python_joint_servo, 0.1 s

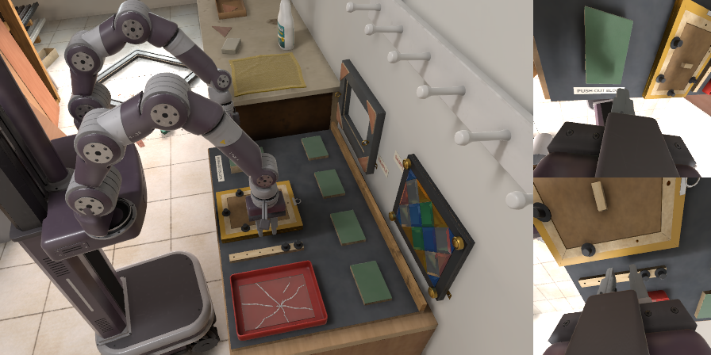R joints 14 26 26 95 0 33 -95, 437 -285 75, -2 0 -100, 99 -16 -2, 27. L joints -12 17 36 90 30 41 -21, 425 40 109, -6 -32 -95, -16 -93 33, 0. Torso joints 632. Base. Camera 261 -909 923, 20 68 -71, 94 -33 -5
right.servo_j([0.249, 0.449, 0.462, 1.661, 0.000, 0.584, -1.660])
right.gripper.move(0.027)
left.servo_j([-0.201, 0.290, 0.635, 1.567, 0.521, 0.714, -0.374])
left.gripper.move(0.000)
torso.move(0.632)
base.move(0.000, 0.000, 0.000)

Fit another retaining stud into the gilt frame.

right.servo_j([0.303, 0.552, 0.411, 1.530, -0.007, 0.657, -1.708])
left.servo_j([-0.202, 0.289, 0.635, 1.568, 0.521, 0.714, -0.374])
